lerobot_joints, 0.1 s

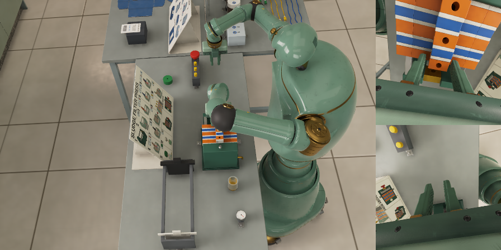R joints 50 72 -35 128 135 -134 9, 359 -345 239, -1 -1 -100, -100 0 1, 20. L joints 118 -2 -122 104 123 -64 22, 365 -39 168, 0 -1 -100, 100 -2 0, 45. Torso joints 339. Base. Camera 423 969 1584, 5 -58 -81, -100 2 -7
{"right_j1.pos": 50.2, "right_j2.pos": 72.5, "right_j3.pos": -35.5, "right_j4.pos": 128.4, "right_j5.pos": 135.4, "right_j6.pos": -134.0, "right_j7.pos": 8.9, "right_grip.pos": 19, "left_j1.pos": 117.7, "left_j2.pos": -2.3, "left_j3.pos": -121.7, "left_j4.pos": 104.1, "left_j5.pos": 123.0, "left_j6.pos": -64.0, "left_j7.pos": 21.8, "left_grip.pos": 41, "t1.pos": 339.4, "forward.pos": 0.0, "left.pos": 0.0, "turn_left.pos": 0.0}

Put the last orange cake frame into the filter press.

{"right_j1.pos": 50.2, "right_j2.pos": 72.5, "right_j3.pos": -35.5, "right_j4.pos": 128.4, "right_j5.pos": 135.4, "right_j6.pos": -134.0, "right_j7.pos": 8.9, "right_grip.pos": 19, "left_j1.pos": 117.6, "left_j2.pos": -2.3, "left_j3.pos": -121.7, "left_j4.pos": 104.0, "left_j5.pos": 123.0, "left_j6.pos": -64.1, "left_j7.pos": 21.7, "left_grip.pos": 42, "t1.pos": 339.4, "forward.pos": -0.1, "left.pos": 0.0, "turn_left.pos": 0.0}
